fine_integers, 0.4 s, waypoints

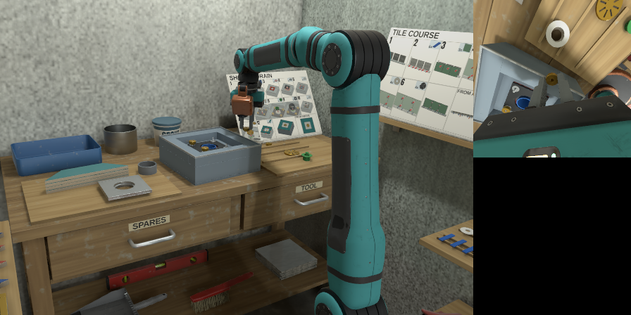R 705 -111 132, 0 -1 -100, -70 -71 0, 22. Camera -466 682 517, 79 -51 -34, -53 -85 3
70524,-11086,13197,29001,-11896,116,2228

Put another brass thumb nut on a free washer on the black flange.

67899,-1902,12710,30955,-5295,2,1330
